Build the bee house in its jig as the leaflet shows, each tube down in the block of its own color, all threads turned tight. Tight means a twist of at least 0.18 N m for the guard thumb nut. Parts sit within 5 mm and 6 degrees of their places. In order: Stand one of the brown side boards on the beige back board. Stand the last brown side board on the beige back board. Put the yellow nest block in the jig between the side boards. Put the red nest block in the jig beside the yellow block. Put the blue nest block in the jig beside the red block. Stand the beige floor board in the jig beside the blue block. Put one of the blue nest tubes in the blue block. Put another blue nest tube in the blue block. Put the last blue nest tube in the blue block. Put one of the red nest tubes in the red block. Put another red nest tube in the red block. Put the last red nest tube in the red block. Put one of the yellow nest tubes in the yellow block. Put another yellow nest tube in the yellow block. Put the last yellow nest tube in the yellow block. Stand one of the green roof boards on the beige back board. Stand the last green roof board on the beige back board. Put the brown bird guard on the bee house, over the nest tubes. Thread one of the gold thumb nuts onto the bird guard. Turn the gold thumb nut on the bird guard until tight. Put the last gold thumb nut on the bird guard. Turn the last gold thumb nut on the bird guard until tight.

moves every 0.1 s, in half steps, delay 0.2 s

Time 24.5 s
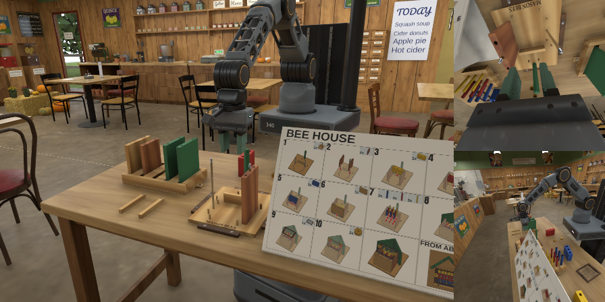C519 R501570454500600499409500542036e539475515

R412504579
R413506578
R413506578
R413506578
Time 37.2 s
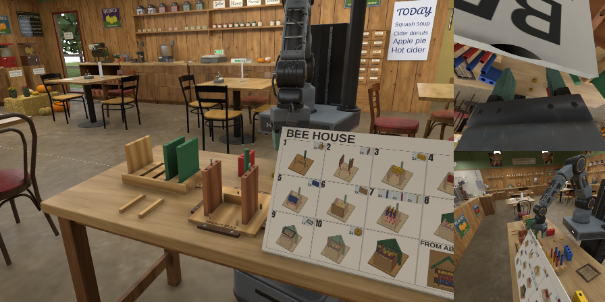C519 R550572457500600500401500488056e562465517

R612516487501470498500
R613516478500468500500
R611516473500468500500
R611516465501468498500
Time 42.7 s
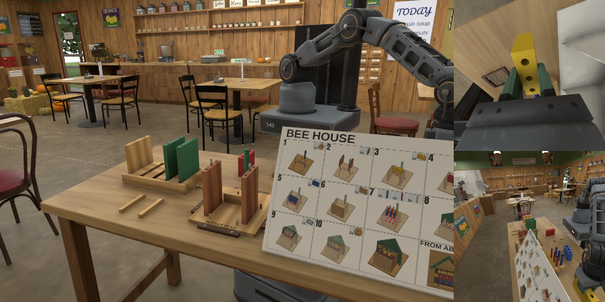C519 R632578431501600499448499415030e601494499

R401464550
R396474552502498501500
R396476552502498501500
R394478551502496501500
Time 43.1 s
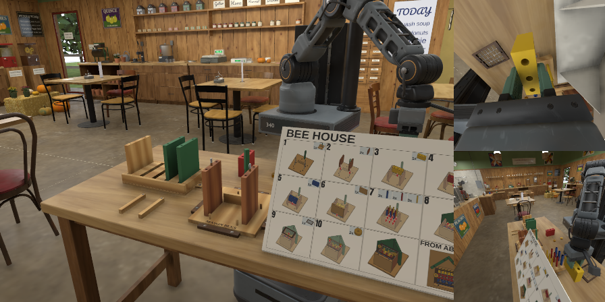C519 R610568442500600500449500414030e588473510

R394480546
R393480541500498500500
R388480534500498500500
R384480527501496503500
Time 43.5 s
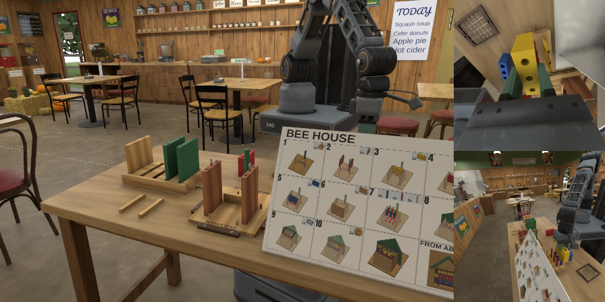C519 R591564451500600500451500413030e580465517

R384480520501496503500
R386480512
R384478507500498500500
R382478498500496500500
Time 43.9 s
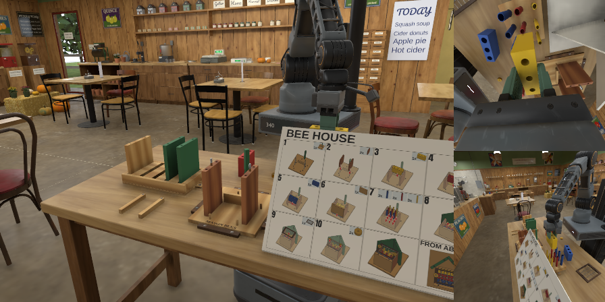C519 R567560456500600500453500412030e571460524

R381480491
R382482490501496503500
R383482488
R383486488500496500500
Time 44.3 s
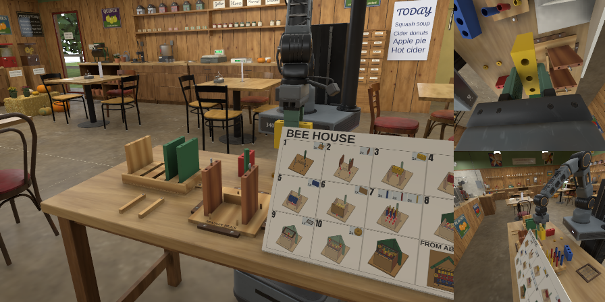C519 R540555456500600500455500411030e560461525

R384492486
R392506488500498500500
R403520490499498502500
R430534493
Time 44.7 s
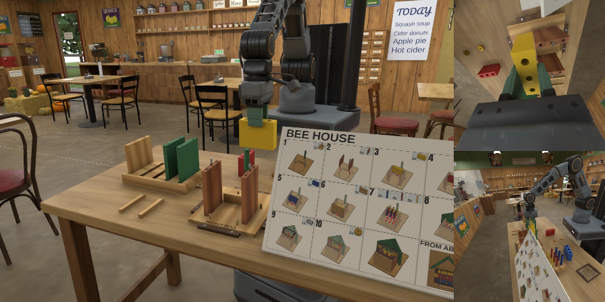C519 R517554454501600500457500410030e550466521

R459540496
R481534497
R494524499
R498514499
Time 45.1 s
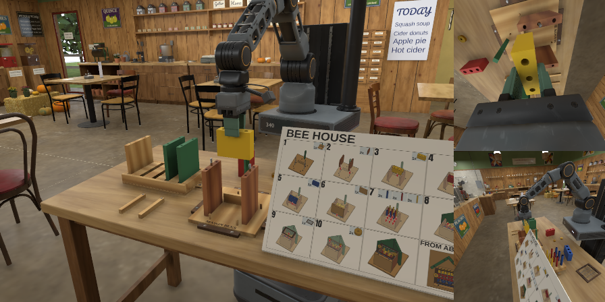C519 R506560453500600500458500409030e544470517

R500508500
hold
hold
hold
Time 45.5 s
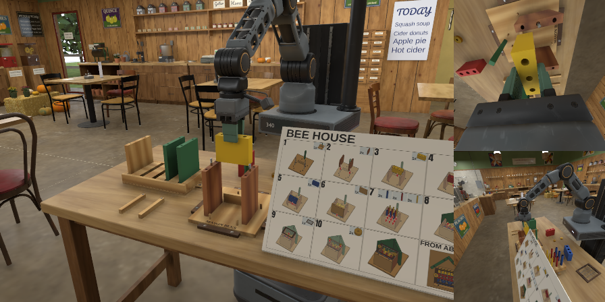C519 R506563452500600500458500409030e543472516

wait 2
R502506501
R502512501
R500518500500498500500
R500522500
R500538500
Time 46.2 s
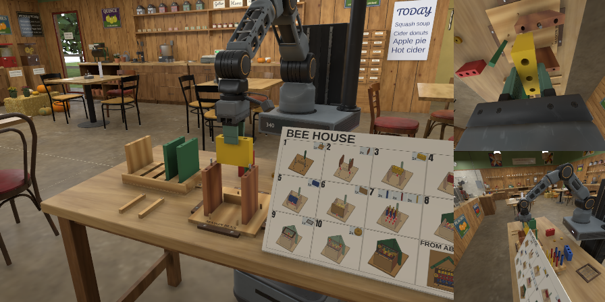C519 R506565452500600500458500409030e543473515

R500556500
R500574500
R500582500
R500580500
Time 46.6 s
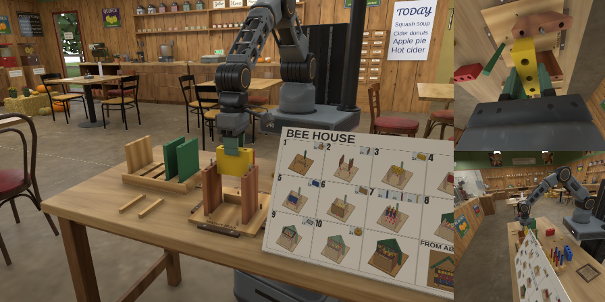C519 R506576452500600500459500409030e541478512

R500572500
R501558503
R501544503
R501530503
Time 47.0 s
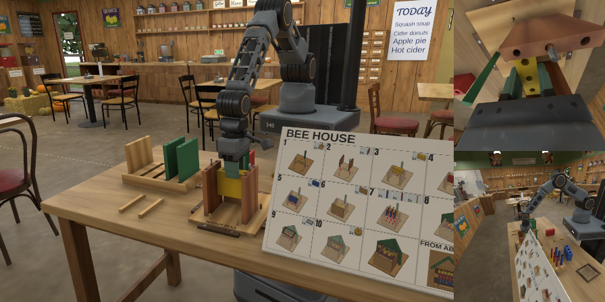C519 R506590452500600500459500409030e538484507

R501526503
R502520501
R500516500500500500510
R500508500500500500507
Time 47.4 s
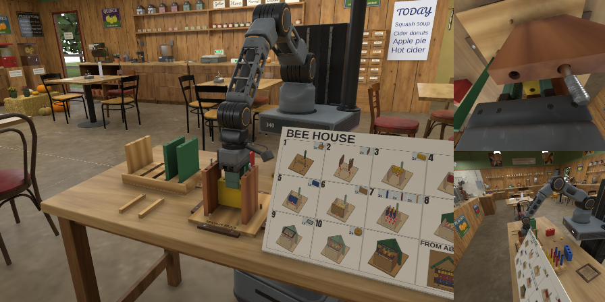C519 R506598453500600499458499409030e537489505

hold
R500500500
hold
hold
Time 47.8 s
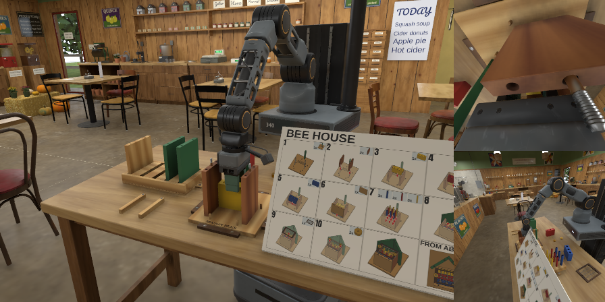C519 R506599453500600499458499409037e537490504

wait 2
R500486500
R500470500
R500456500
R499448502
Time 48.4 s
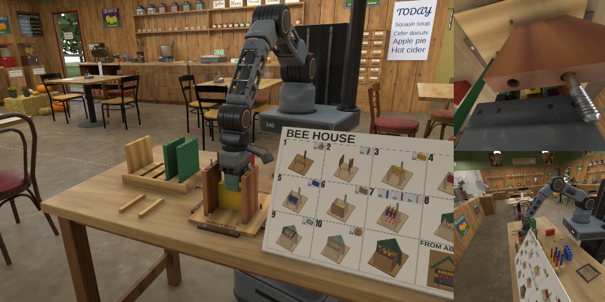C519 R506596453500600499458499409037e537488505

R500444500
R500442500
R500444500
R501442503500502500519
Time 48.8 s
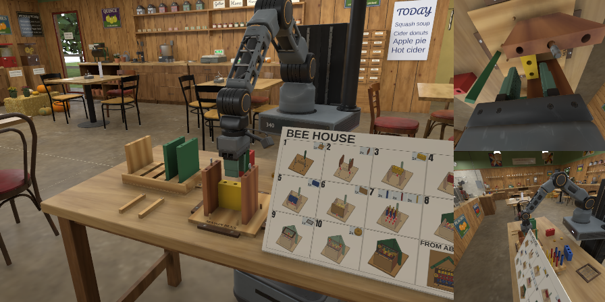C519 R506585453500600499458499409037e539481509

R503446520500512500500
R505450537500522500500
R508466552501532498500
R511480559501538498500
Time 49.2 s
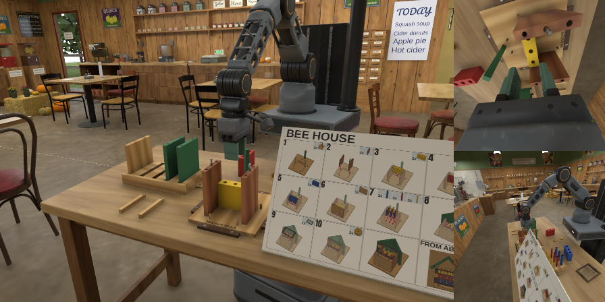C519 R507573457500600499451499413037e542474515

R512494561501540498500
R511500563500540500500
R510506565502540501500
R511508563502540501500
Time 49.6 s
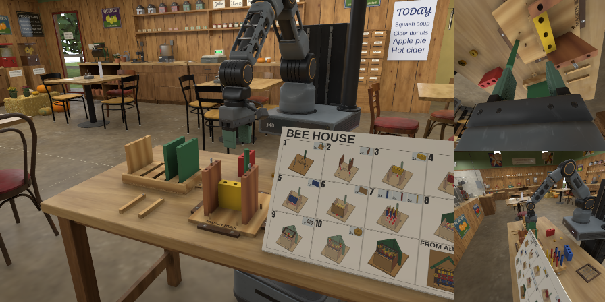C519 R509571469500600499429499430056e544466523

R511508563500540500500
R509508562501540498500
R511508563501540498500
R509508562500540500500
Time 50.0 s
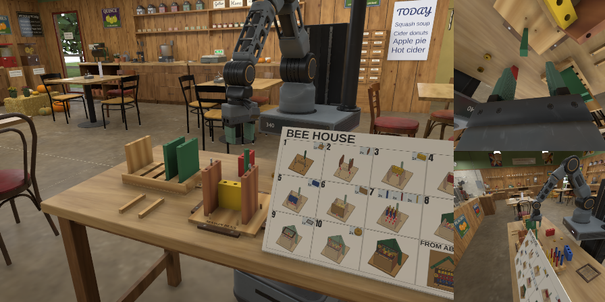C519 R511573483500600500412500453056e546462529

R511508563500538500500
R511508563500538500500
R511508563502540501500
R511508563503540499500
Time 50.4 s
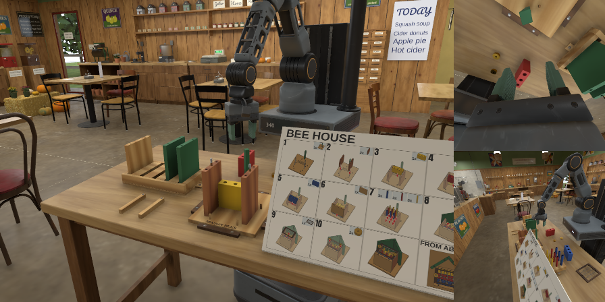C519 R514575496500600499402500480056e547459535

R511510563501540498500
R509512562500540500500
R511520563500540500500
R512528561500538500500
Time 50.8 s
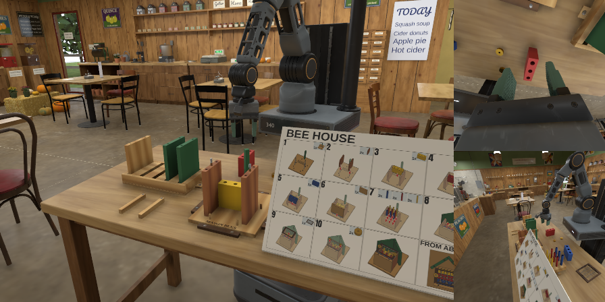C519 R516577509500600500400500509056e548456541

R509542558500536500500
R509552551502532501500
R506556535502522501500
R503550520500512500500
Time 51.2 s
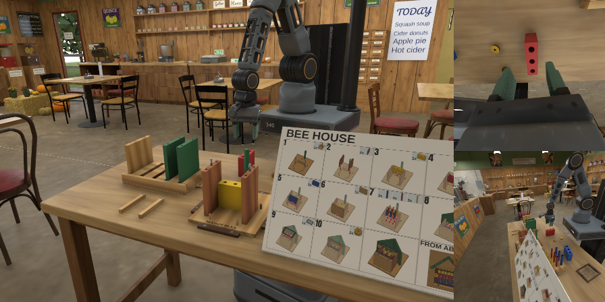C519 R518585521500600500406500535056e544458541

R501538507500506500500
R501524503
R500514500
R500508500
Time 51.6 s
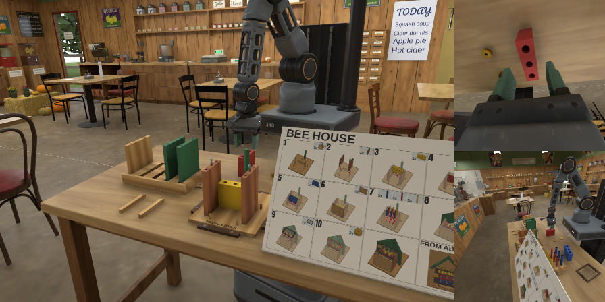C519 R518594523500600500409500541056e536463537

hold
hold
hold
R500512500
R500524500
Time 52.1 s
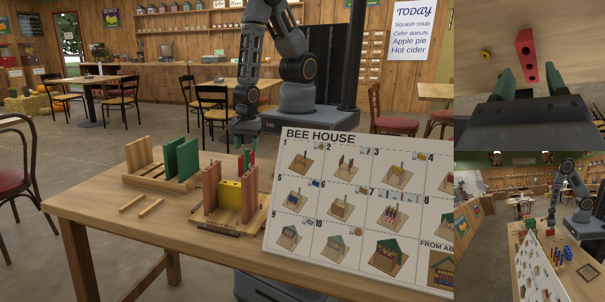C519 R518595523500600500409500541056e536463536

R498528499
R500524500
hold
R500504500
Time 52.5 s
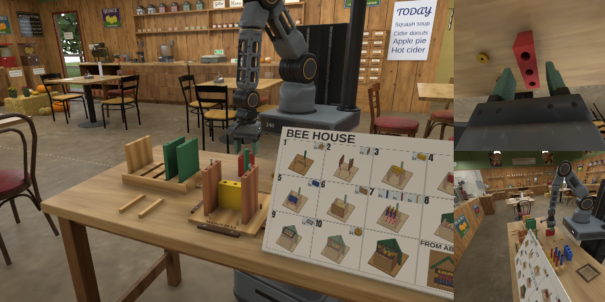C519 R518600523500600500409500541056e531467533

hold
R500500500500500500466
hold
hold
hold
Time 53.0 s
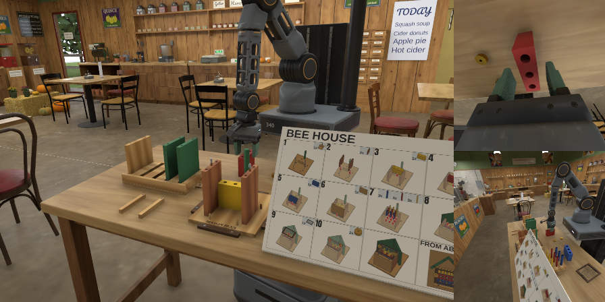C519 R518600523500600500409500540056e531468533

hold
hold
hold
hold
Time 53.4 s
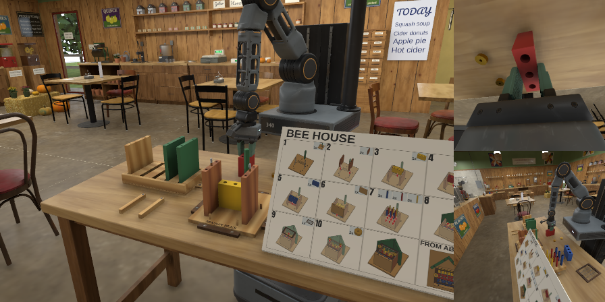C519 R518600523500600500409500540030e531468533

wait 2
R500488500
R500470500
R500444500
R499420497
R498402492500496500500
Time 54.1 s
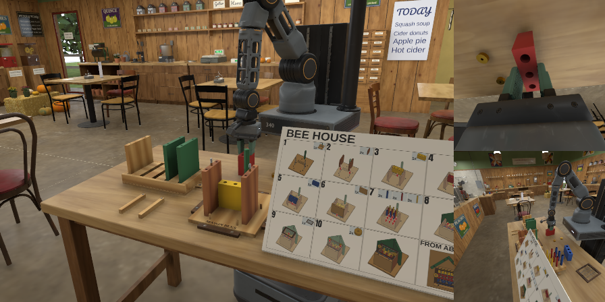C519 R518596523500600500409500540030e536463537

R497394485500490500500
R494396469501482498500
R491404454501474498500
R487422440500468500500
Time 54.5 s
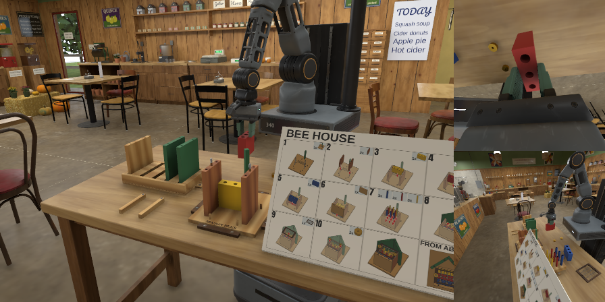C519 R518576521499600500407500536030e553453549

R486440435500464500500
R485460432500462500500
R485474432500460500500
R487482433498462499500
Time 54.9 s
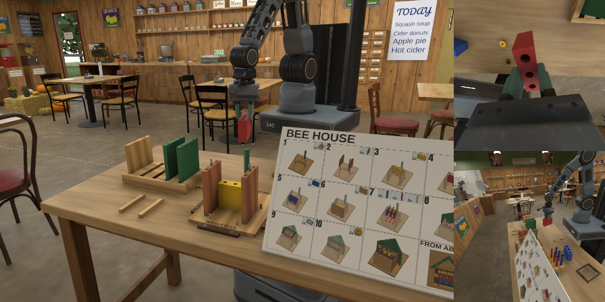C519 R516562511500600500401500517030e558451551

R488486431498462499500
R487488433500462500500
R487488433500462500500
R487486433500462500500
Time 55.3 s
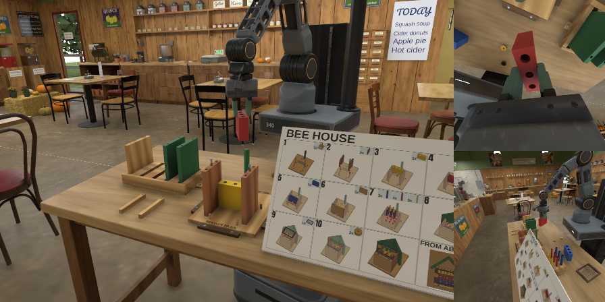C519 R513557497500600500401500489030e555453545

R487486433498462499500
R485488432498460499500
R485488432499460502500
R488488431499462502500
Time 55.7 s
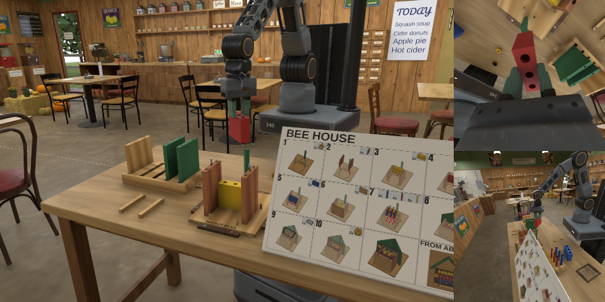C519 R510554483500600500408501462030e552456538

R489488434500462500500
R487488433500462500500
R485490432500462500500
R487496433498462499500
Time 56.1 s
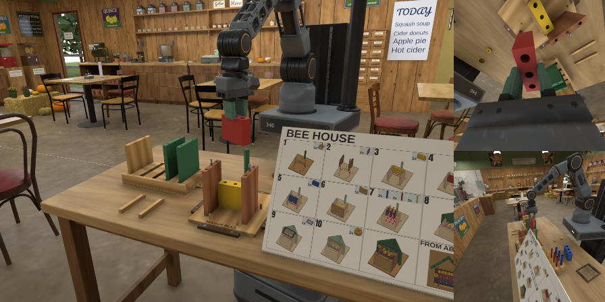C519 R508552469500600500422500437030e548461530

R489504434498462499500
R488516439500464500500
R490528444499468502500
R492536461499478502500
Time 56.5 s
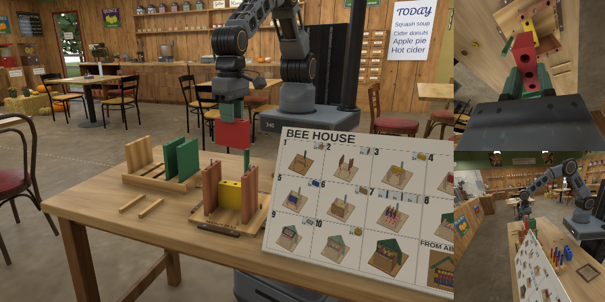C519 R504551453501600500445500416030e544470518

R494536478498488499500
R498530492
R499522497500498500500
R500512500
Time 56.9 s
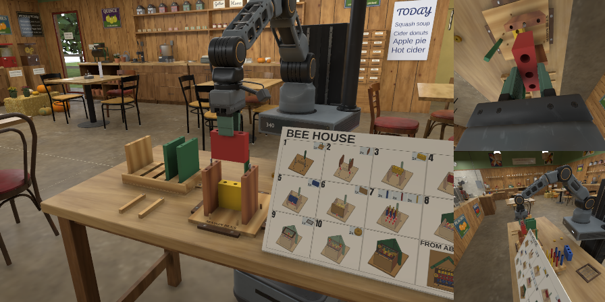C519 R503558446501600500458500409030e542476513

R500506500
R500502500
hold
R500500500
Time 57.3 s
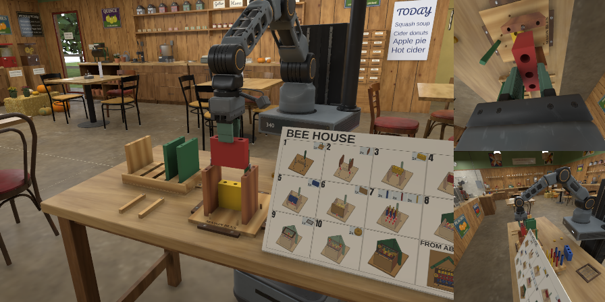C519 R503561446500600500458500409030e541477512

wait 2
R500506500
R500512500
R501520503
R499526502
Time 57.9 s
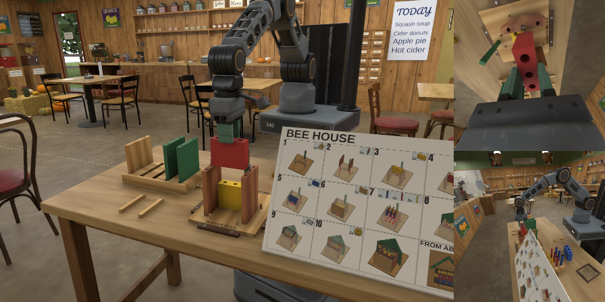C519 R503562445500600500458500409030e541477511

R500544500
R500566500
R500582500
R500588500
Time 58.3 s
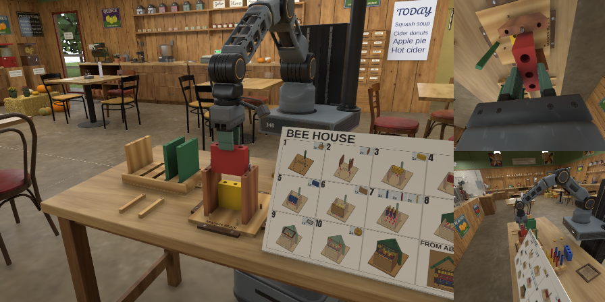C519 R503569446500600500458500409030e540481509

R500580500
R500568500
R501552503
R503540504
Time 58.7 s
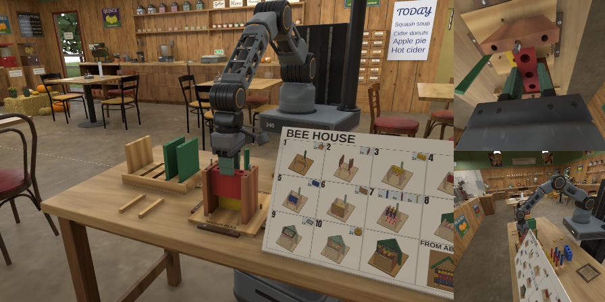C519 R503587445500600500458501409030e537489504

R501528503
R500518500500500500510
R500510500500500500507
hold
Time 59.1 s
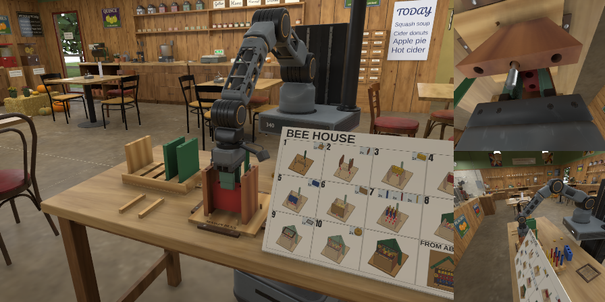C519 R503594446500600500458500409030e536492503

hold
hold
hold
hold
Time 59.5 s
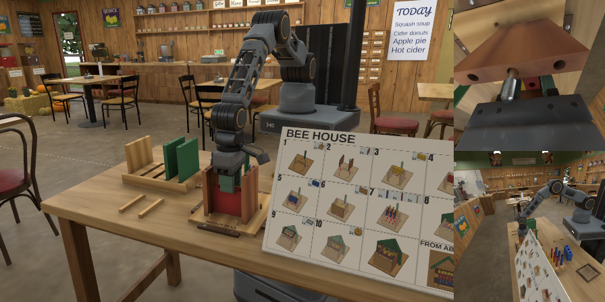C519 R503595446500600500458500409037e536493503

hold
R500486500
R500472500
R500456500
R500448500
